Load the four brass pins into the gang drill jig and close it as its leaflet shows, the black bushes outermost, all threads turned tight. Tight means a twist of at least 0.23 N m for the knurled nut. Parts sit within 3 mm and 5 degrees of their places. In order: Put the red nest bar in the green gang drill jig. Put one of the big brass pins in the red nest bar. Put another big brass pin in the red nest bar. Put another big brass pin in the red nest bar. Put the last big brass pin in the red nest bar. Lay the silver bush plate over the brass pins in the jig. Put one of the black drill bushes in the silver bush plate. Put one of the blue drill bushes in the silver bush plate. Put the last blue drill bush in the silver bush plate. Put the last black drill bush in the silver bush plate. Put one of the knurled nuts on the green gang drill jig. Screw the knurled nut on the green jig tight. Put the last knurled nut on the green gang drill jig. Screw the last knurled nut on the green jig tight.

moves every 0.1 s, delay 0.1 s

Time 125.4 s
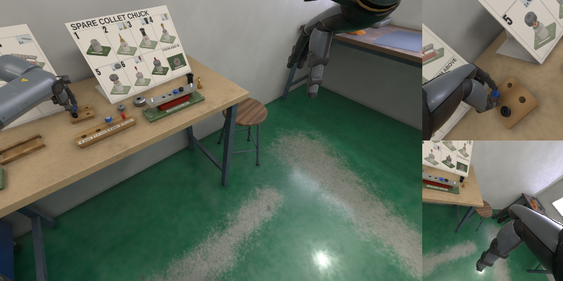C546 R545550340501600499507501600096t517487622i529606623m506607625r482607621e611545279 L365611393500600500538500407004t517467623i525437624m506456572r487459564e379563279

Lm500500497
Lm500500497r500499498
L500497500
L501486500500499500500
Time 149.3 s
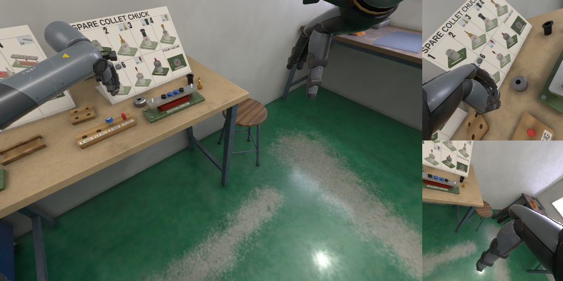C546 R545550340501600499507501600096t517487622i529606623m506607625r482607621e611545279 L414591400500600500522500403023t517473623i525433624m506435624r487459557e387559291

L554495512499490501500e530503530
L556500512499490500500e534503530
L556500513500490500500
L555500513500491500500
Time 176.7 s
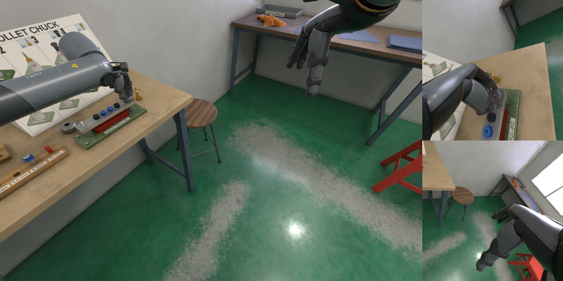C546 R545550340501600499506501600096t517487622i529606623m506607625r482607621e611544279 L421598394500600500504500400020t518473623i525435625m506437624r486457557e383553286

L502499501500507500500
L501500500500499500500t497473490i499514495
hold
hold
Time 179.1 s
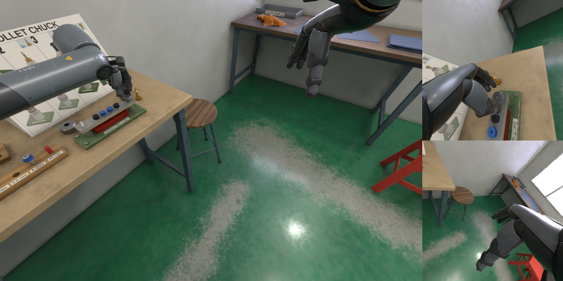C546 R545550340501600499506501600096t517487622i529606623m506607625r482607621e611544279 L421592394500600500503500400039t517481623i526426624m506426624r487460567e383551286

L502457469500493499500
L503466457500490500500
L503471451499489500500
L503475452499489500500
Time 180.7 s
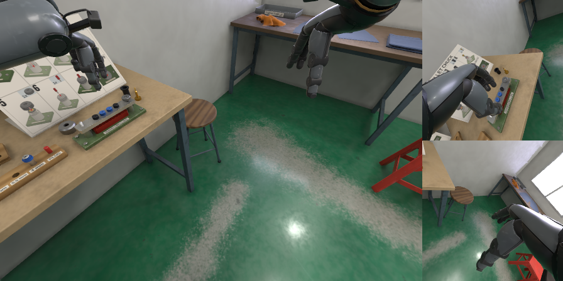C546 R545550340501600499506501600096t517487622i529606623m506607625r482607621e611544279 L423565364500600500527500404042t517482623i526424624m506424624r487460567e376536267

L502500500 B500500466
R502500499 B500500457
L502500500 B500500450
R501500500 B500500444
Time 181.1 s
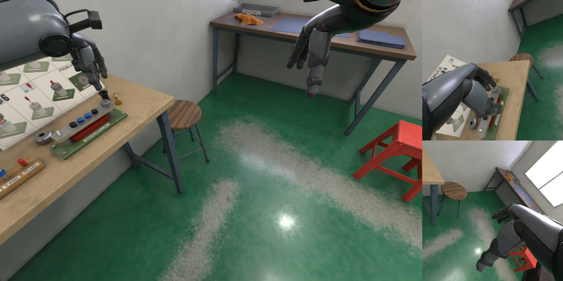C546 R545550340501600499507501600096t517487622i529606623m506607625r482607621e611544279 L423565364500600500527500404042t517482623i526424624m506424624r487460567e376536267

R501500500 L501499500 B500500438
B500500432
B500500426
R501500499 B500500422
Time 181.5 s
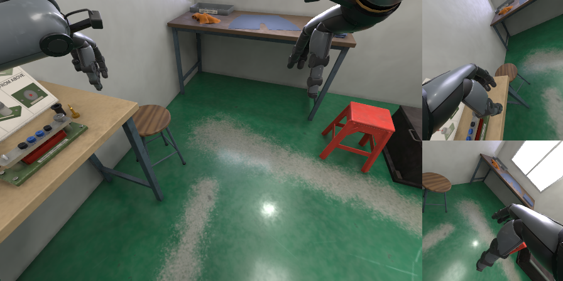C546 R545550340501600499506501600096t517487622i529606623m506607625r482607621e611544278 L423565364500600500527500404042t517482623i526424624m506424624r487460567e376536267

L501500500 B500500420
B500500418
B500500417
B500500419
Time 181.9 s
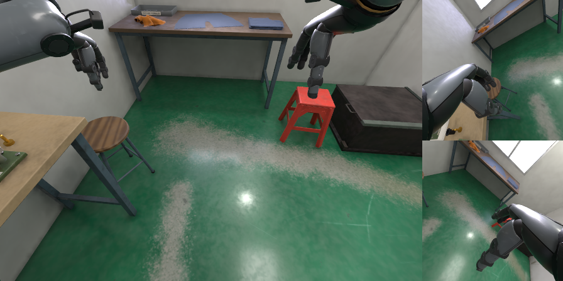C546 R545550340501600499506501600096t517487622i529606623m506607625r482607621e611544278 L423565364500600500527500404042t517482623i526424624m506424624r487460567e376536267

L500499499 B500500420
B500500423
B500500428
B500500434
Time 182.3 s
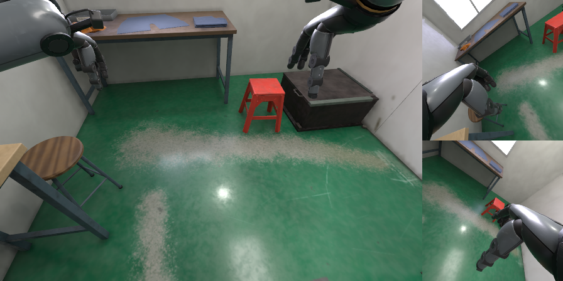C546 R545550340500600499506501600096t517487622i529606623m506607625r482607621e611544278 L423565364500600500527500404042t517482623i526424624m506424624r487460567e376536267

B500500440
R499499500 B500500446
L499500499 B500500454
R499500500 B500500463
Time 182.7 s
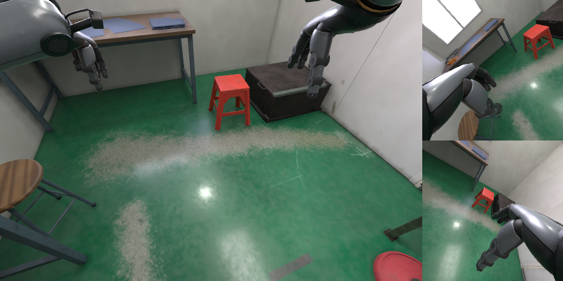C546 R545550340500600499506501600096t517487622i529606623m506607625r482607621e611544278 L423565364500600500527500404042t517482623i526424624m506424624r487460567e376536267

B500500472
L498500500 B500500481
B500500491
R498500500 L498500499 B497500498
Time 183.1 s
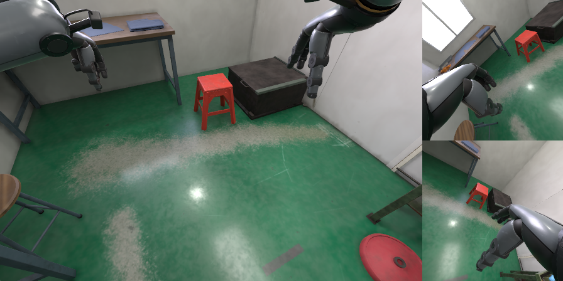C546 R545550340500600499506501600096t517487622i529606623m506607625r482607621e611544279 L423565364500600500528500404042t517482623i526424624m506424624r487460567e376536267

L499500499 B490500501
B480500501
B470500500
B460500500
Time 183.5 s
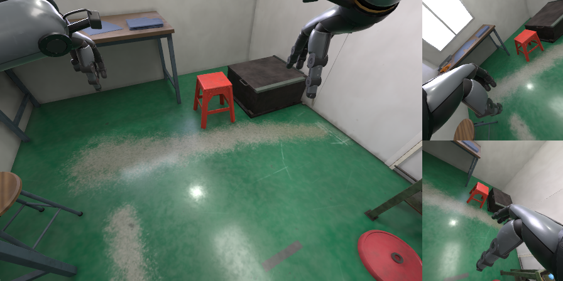C546 R544550340501600499506501600096t517487622i529606623m506607625r482607621e611544279 L423565364500600500528500404042t517482623i526424624m506424624r487460567e376536267

R501498497 B452500500
B446500501
B441500501
B436500500
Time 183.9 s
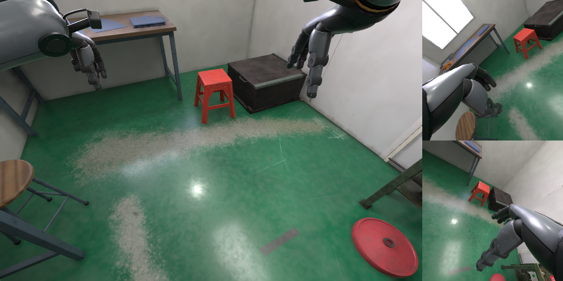C546 R545550340501600499506501600096t517487622i529606623m506607625r482607621e611544279 L423565364500600500527500404042t517482623i526424624m506424624r487460567e376536266

B433500500
B432500500
B432500500
B434500500
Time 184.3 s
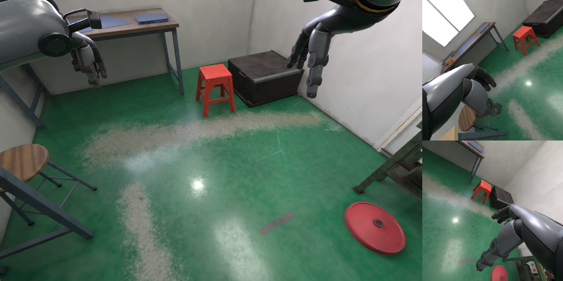C546 R545550340501600499506501600096t517487622i529606623m506607625r482607621e611544279 L423565364500600500527500404042t517482623i526424624m506424624r487460567e376536267

B438500500
B443500500
B450500500
B457500501
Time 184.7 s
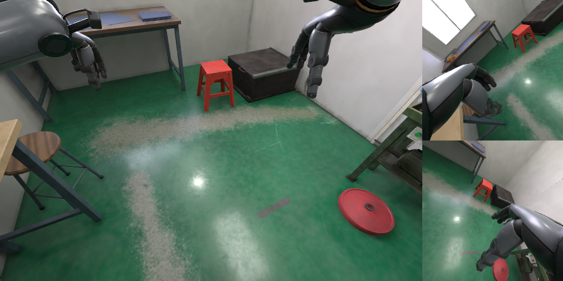C546 R545550341501600500506500600096t517487622i529606623m506607625r482607621e611544282 L423565364500600500527500404042t517482623i526424624m506424624r487460567e376536270

B465500501
B476500500
B486500500
hold
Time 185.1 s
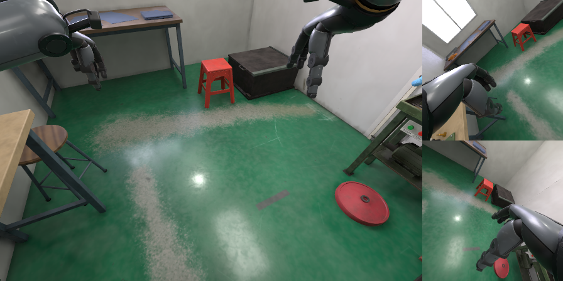C546 R545550341501600500506500600096t517487622i529606623m506607625r482607621e611544280 L423565364500600501527500404042t517482623i526424624m506424624r487460567e376536268

B500500506
B500500515
B500500526
R497499498 L498499498 B500500536
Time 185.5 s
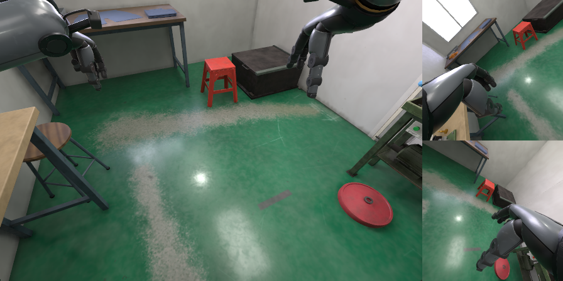C546 R545550340500600499506501600096t517487622i529606623m506607625r482607621e611544277 L423565364500600500527500404042t517482623i526424624m506424624r487460567e376536267

B500500545
L498501500 B500500552
B500500558
R500499500 L499500499500499500500 B500500565
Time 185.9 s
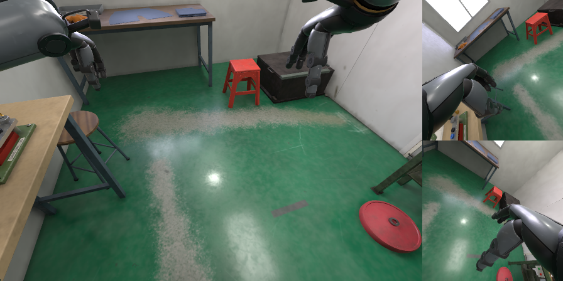C546 R544550340500600499506501600096t517487622i529606623m506607625r482607621e612544276 L422565364500600500528500404042t517482623i526424624m506424624r487460567e377536269

B500500571
B500500575
R499500500 B500500579
B500500581
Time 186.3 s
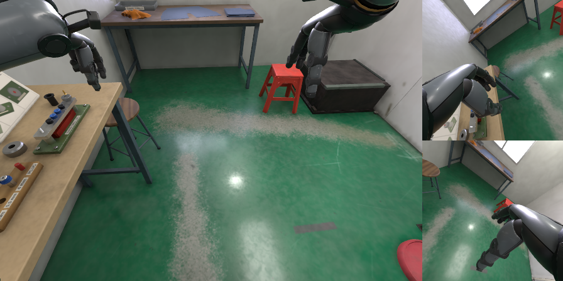C546 R544550341500600499506501600096t517487622i529606623m506607625r482607621e612544276 L422565364500600500528500404042t517482623i526424624m506424624r487460567e377536270

L500499499 B500500583
B500500583
B500500581
B500500579
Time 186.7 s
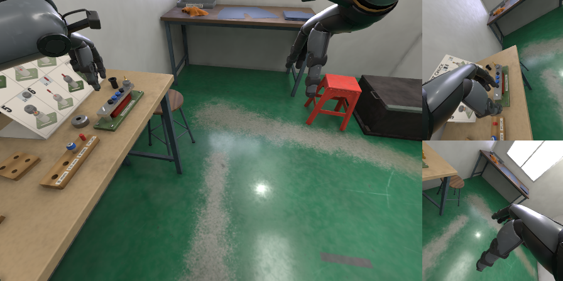C546 R544550341501600499506501600096t517487622i529606623m506607625r482607621e611544279 L422565363500600500528500404042t517482623i526424624m506424624r487460567e376536266

B500500575
B500500571
B500500565
L501500500 B500500557
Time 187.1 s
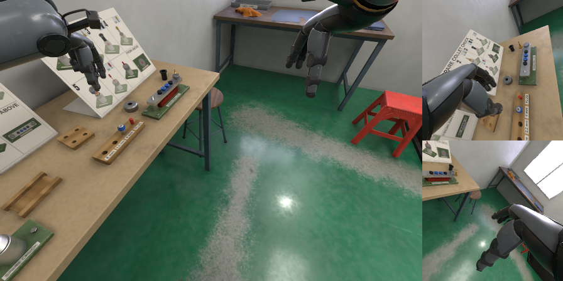C546 R544550341501600499506501600096t517487622i529606623m506607625r482607621e612544276 L422565363500600500528500404042t517482623i526424624m506424624r487460567e377536269

B500500550
B500500541
B500500533
R501500499 L501499500 B500500524
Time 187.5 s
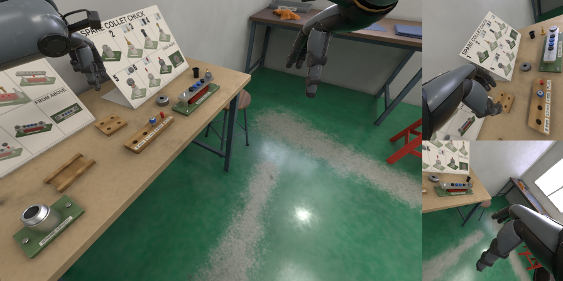C546 R544550341501600499506501600096t517487622i529606623m506607625r482607621e612544278 L422565364500600500528500404042t517482623i526424624m506424624r487460567e376536268

R502500499 B500500515
L502500501500501500500
hold
hold
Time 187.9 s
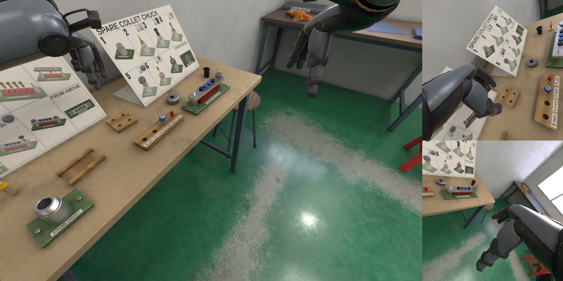C546 R545550340501600499506501600096t517487622i529606623m506607625r482607621e611544279 L423565364500600500528500404042t517482623i526424624m506424624r487460567e376536267

hold
hold
L498499499
L487497497
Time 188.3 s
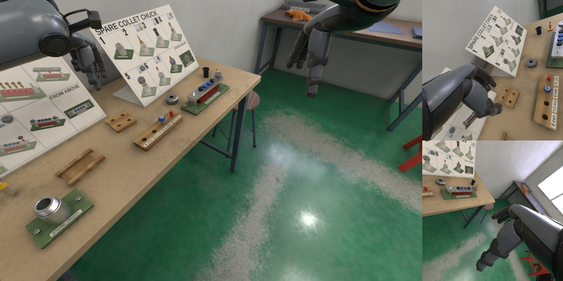C546 R545550340501600499506501600096t517487622i529606623m506607625r482607621e611544279 L423565364500600500528500404042t517482623i526424624m506424624r487460567e376536267

L474494495
L460490492
L450487490
L446486489
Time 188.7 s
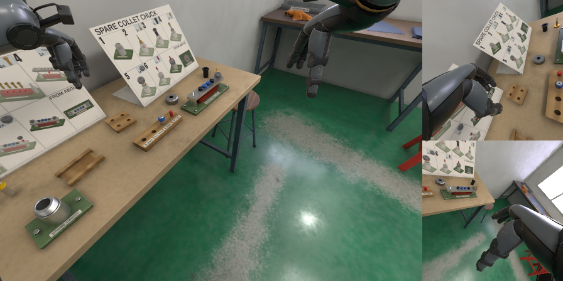C546 R545550340500600499506501600096t517487622i529606623m506607625r482607621e611544279 L406561361500600500527500404042t517482623i526424624m506424624r487460567e375531255

L447486489
L447487490
L446487489
L447487487
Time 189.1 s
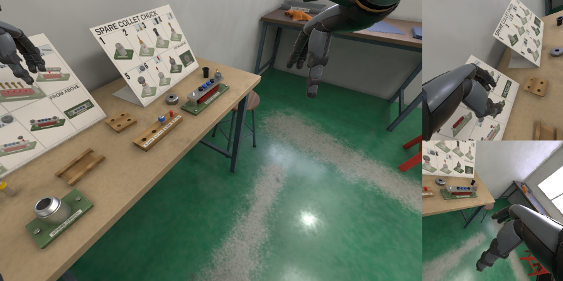C546 R544550340500600499506501600096t517487622i529606623m506607625r482607621e611544279 L386556357501600500527500404042t517482623i526424624m506424624r487460567e375526246

L448487485
L448487483
L449487481
L450486479501499501500
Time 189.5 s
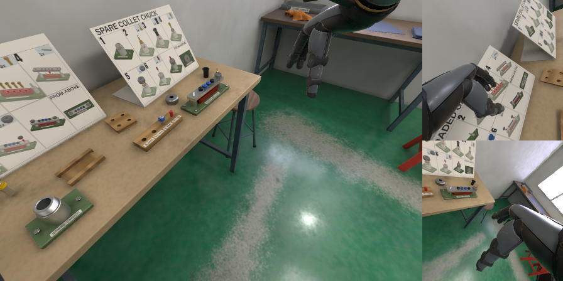C546 R544550340500600499506501600096t517487622i529606623m506607625r482607621e611544279 L360550349501600500527499404042t517482623i526424624m506424624r487460567e377523238

L450486477
L452487475
L452487472
L454488470499499500500
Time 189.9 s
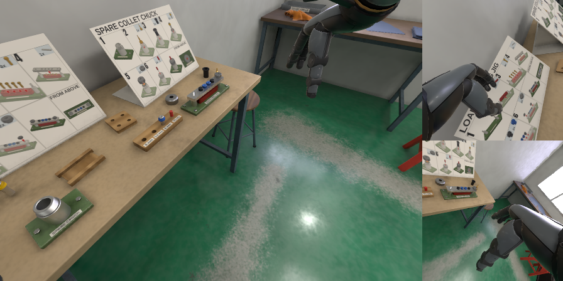C546 R544550340500600499506501600096t517487622i529606623m506607625r482607621e611544279 L342545340500600501528500404042t517482623i526424624m506424624r487460567e378522235

L456487469
L457487468500499501500
L457489466
L457493465
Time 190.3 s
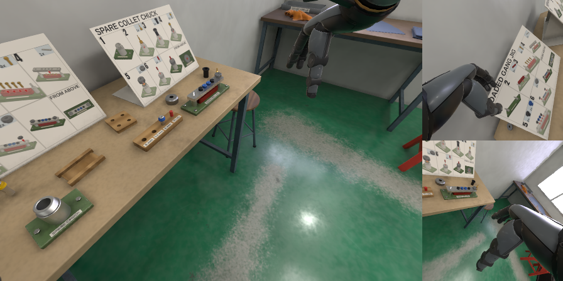C546 R544550340500600499506501600096t517487622i529606623m506607625r482607621e611544279 L322540326500600501529500404042t517482623i526424624m506424624r487460567e378522235

L457498465499498500500
L459509467499497500500
L462520469500496501500
L470533476500496501500
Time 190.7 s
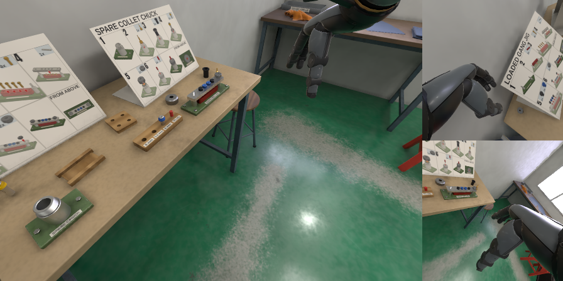C546 R545550340500600499506501600096t517487622i529606623m506607625r482607621e611544279 L302543310501600500532500405042t517482623i526424624m506424624r487460567e377524238

L478543482500496501500
L486551489500495501500
L493554494500495500500
L498555498500495500500
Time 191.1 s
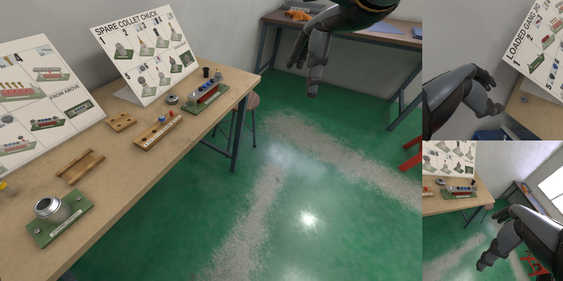C546 R545550340500600499506501600096t517487622i529606623m506607625r482607621e611544279 L296561305500600500537500407042t517482623i526424624m506424624r487460567e377525235

L499556500500495500500
L500556500500496500500
L501555502500496500500
L505553507500495500500
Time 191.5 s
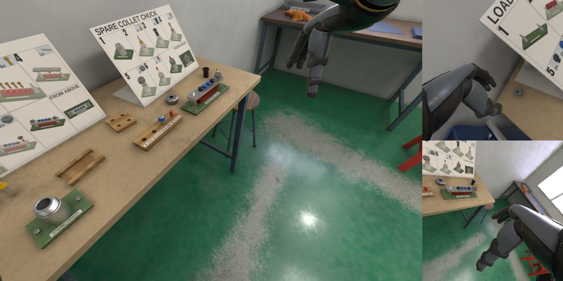C546 R544550340500600499506501600096t517487622i529606623m506607625r482607621e611544279 L295589304500600500544500410042t517482623i526424624m506424624r487460567e377526232

L509548513500495501500
L512536517500496501500
L512523517
L507510510500499500500
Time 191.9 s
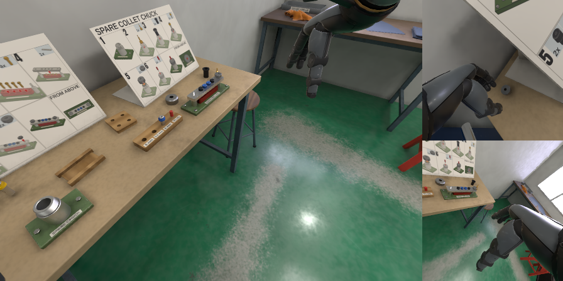C546 R544550340501600499506501600096t517487622i529606623m506607625r482607621e611544279 L299604310500600500549500413042t517482623i526424624m506424624r487460567e376527235

L503503503
hold
hold
L500508508
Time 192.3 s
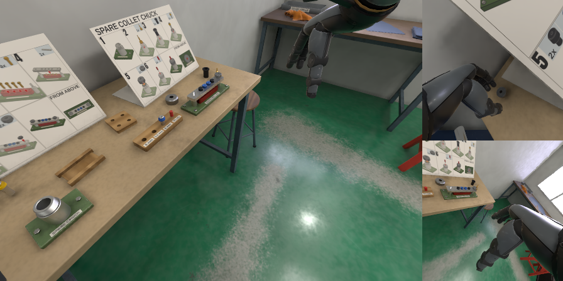C546 R544550340501600499506501600096t517487622i529606623m506607625r482607621e611544279 L301606311500600500550500413042t517482623i526424624m506424624r487460567e376527236

L501516515
L501519513
L500516506500499501500
L501510502
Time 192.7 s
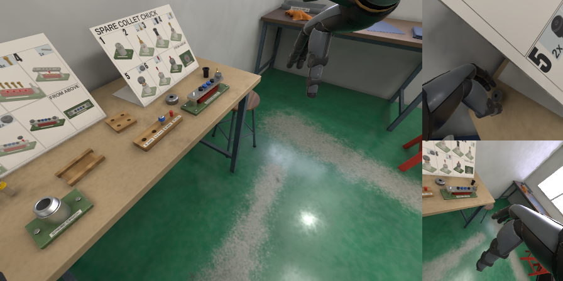C546 R545550340501600499506501600096t517487622i529606623m506607625r482607621e611544279 L301613316500600500550500413042t517482623i526424624m506424624r487460567e374530241

hold
hold
Lt500497500i500502500m500503500
Lt500495500i500504500m500505500
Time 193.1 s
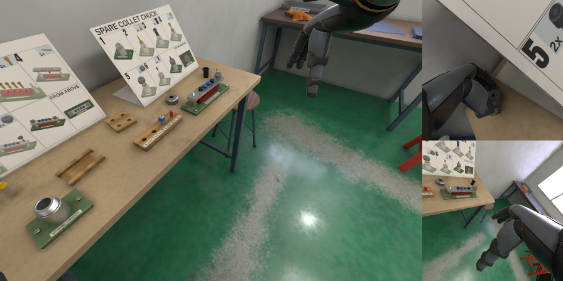C546 R544550340501600499506501600096t517487622i529606623m506607625r482607621e611544279 L301614316499600500550500414042t517482623i526424624m506424624r487460567e374530241

Lt500495500i500504500
Lt500496500i500504500m500505500
Lt500496500i500504500m500505500
Li500504500m500505500
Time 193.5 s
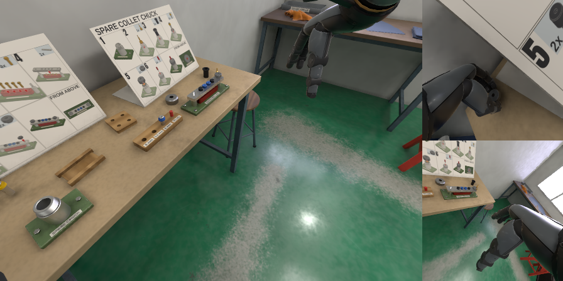C546 R544550340501600499506501600096t517487622i529606623m506607625r482607621e611544279 L301614316499600500550500414030t517477623i526430624m506431625r487460567e374530241

Lt500496500i500504500m500505500
Lt500496500i500504500m500505500
Lt500501500i500504500m500501500
Lt500497499i500501500m500501499
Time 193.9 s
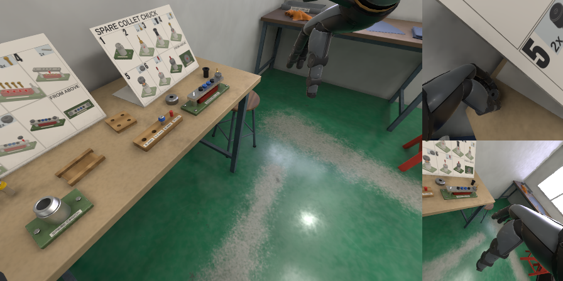C546 R544550340501600499506501600096t517487622i529606623m506607625r482607621e611544279 L301614316499600500550501414025t517475624i525433625m506435625r487460567e374530241

Lt501493498i500502499m500502498r500500498
Lt501488497i500503499m500504498r500500497
hold
Li500505499m500505499r500500497
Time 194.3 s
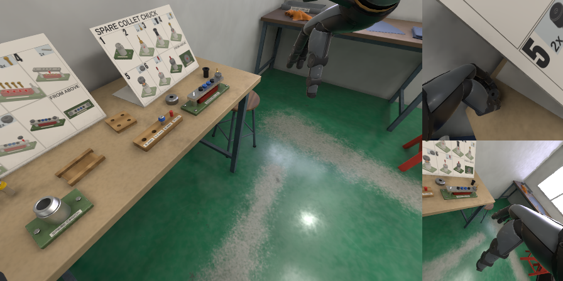C546 R544550340501600499506501600096t517487622i529606623m506607625r482607621e611544279 L301614316499600500550500414023t517474623i525433624m506435624r487460565e374530241

Lr500500497
hold
Lr500500497
L499498498
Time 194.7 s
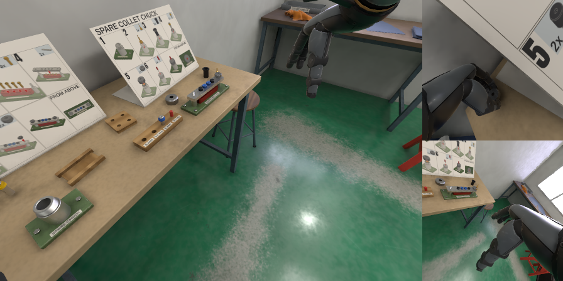C546 R544550340501600499506501600096t517487622i529606623m506607625r482607621e611544279 L301614316499600500550500414023t517473623i525433625m506435624r487460561e374530241

L497491491
L494481483r500499497
L492468477
L491458474
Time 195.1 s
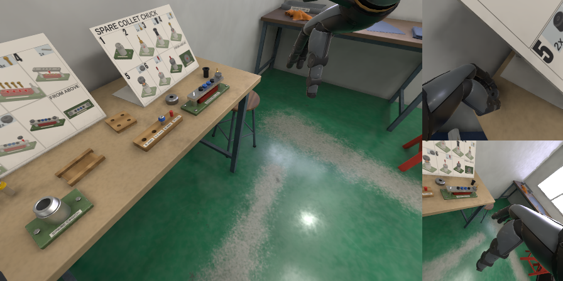C546 R545550340501600499506501600096t517487622i529606623m506607625r482607621e611544279 L299609311499600500550500414023t517473623i525433625m506435624r487459558e375528238

L494450483
L498445494r500498499
L501443500
L501443500
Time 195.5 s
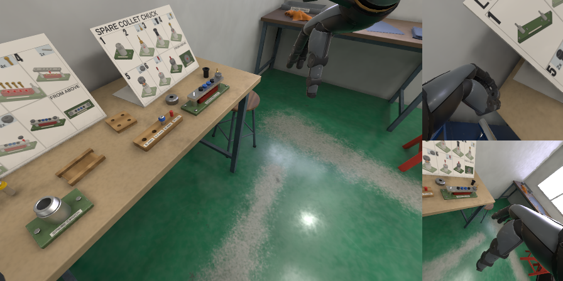C546 R544550340501600499506501600096t517487622i529606623m506607625r482607621e611544279 L297583306499600500550501414023t517473623i525433625m506435624r486457556e379523230

L501443500
L501443500
L503444503
L507445507
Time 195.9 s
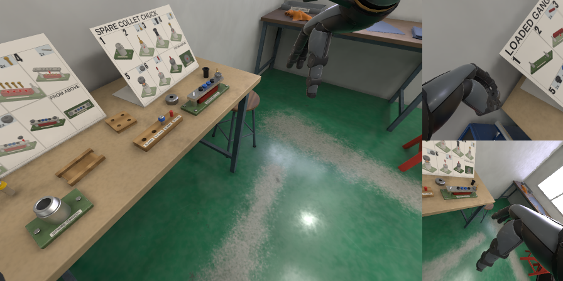C546 R544550340501600499506501600096t517487622i529606623m506607625r482607621e611544279 L298559306499600500550501414023t517473623i525433625m506435624r486457556e379521231

L514448513
L522455519
L531467527
L537480534500499500500
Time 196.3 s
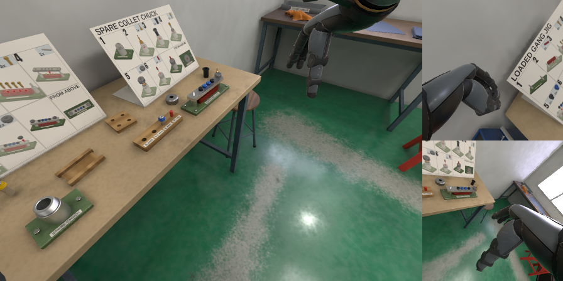C546 R544550340501600499506501600096t517487622i529606623m506607625r482607621e611544279 L306539314499600500551501414023t517473623i525433625m506435624r486457556e379520234

L540493537
L541504538500499499500
L541512538
L540516537
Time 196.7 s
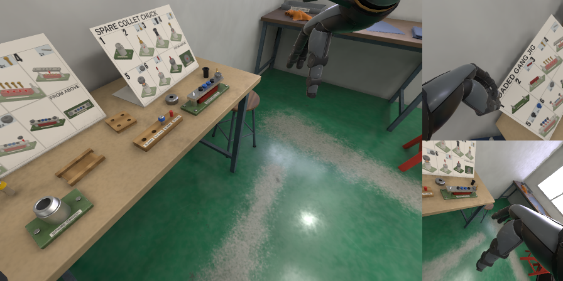C546 R544550340501600499506501600096t517487622i529606623m506607625r482607621e611544279 L322539328499600500552500415023t517473623i525433625m506435624r486457556e380519235

L541517537500499500500e496505508
L540517536e495508512
L541518536501499500500t500492498
L541518535
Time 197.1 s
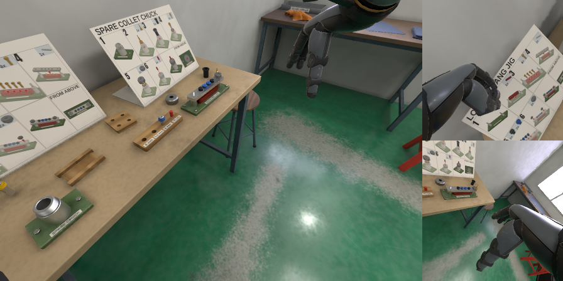C546 R545550340501600499507501600096t517487622i529606623m506607625r482607621e611544279 L339546344499600500554500416023t517473623i525433625m506435624r486457556e378521238

L543517534500499499500
L543517533500498499500
L543517532500498500500
L544516531500498500500
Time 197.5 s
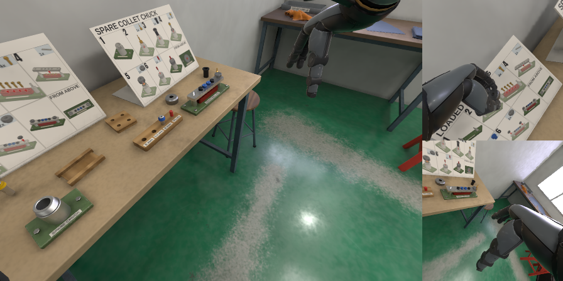C546 R544550340501600499506501600096t517487622i529606623m506607625r482607621e611544279 L360555361499600500556500417023t517474623i525433624m506435624r486457556e375529251

L545515530500498500500
L547515530500497500500e502523538
L547515528500497500500
L548514527500497500500
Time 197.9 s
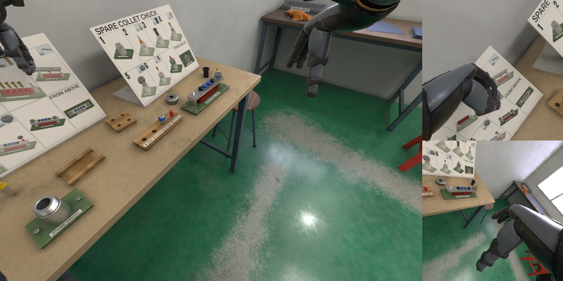C546 R544550340501600499506501600096t517487622i529606623m506607625r482607621e611544279 L378560372499600500559500419023t517474623i525433624m506435624r486457556e375537263

L548515525500497500500
L549514525500497500500
L549513524500496500500
L551513523500496500500
